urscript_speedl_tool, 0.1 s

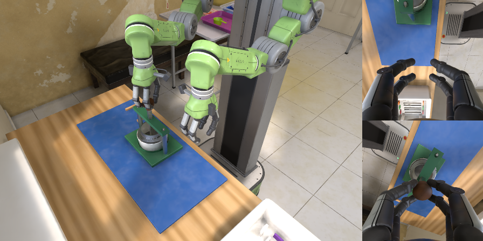R -117 546 690, 0 100 0, -34 0 -94, 17, tips 19 -17 146, 18 16 146, -18 18 146, -18 -19 146. L 55 555 550, 0 100 0, 77 0 64, 30, tips 19 23 147, 18 -23 147, -18 -23 147, -18 23 146. Base. Camera 770, 0 68 74, 100 0 0

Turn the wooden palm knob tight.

speedl(in_tool([0.002, 0.001, 0.004, 0.02, 0.00, 1.10]), a=5) # right
rq_move(251) # right
set_thumb([0.000, 0.000, 0.000]) # right
set_index([0.000, 0.000, 0.000]) # right
set_middle([0.000, 0.000, 0.000]) # right
set_ring([0.000, 0.000, 0.000]) # right
speedl(in_tool([0.000, 0.000, 0.000, 0.00, 0.00, 0.00]), a=5) # left
rq_move(194) # left
set_thumb([0.000, 0.000, 0.000]) # left
set_index([0.000, 0.000, 0.000]) # left
set_middle([0.000, 0.000, 0.000]) # left
set_ring([0.000, 0.000, 0.000]) # left
set_base([0.000, 0.000, 0.00])
